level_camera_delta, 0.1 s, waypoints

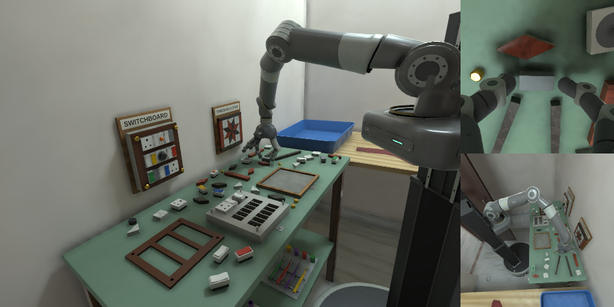R 155 435 1172, -3 100 2, -74 -4 67, 53, tips 0 -39 176, 30 125 157, 0 37 178, -30 124 157. Base. Camera 1291, -2 33 94, 100 8 0

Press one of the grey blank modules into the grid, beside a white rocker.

R501500501500500500497t500505500i500500500m500496500r500500500
